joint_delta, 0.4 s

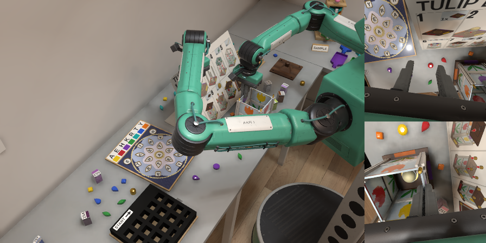R joints 95 -6 -91 92 -85 88 -9, 441 182 161, 0 0 -100, 96 29 -1, 2. L joints 117 70 -102 111 -77 99 45, 503 396 262, -1 0 -100, 7 -100 -1, 40. Torso joints 586. Base. Camera -318 1025 1176, 56 -39 -73, -58 -82 -1

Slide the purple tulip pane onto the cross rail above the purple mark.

R497499497499498498499517 B500500500
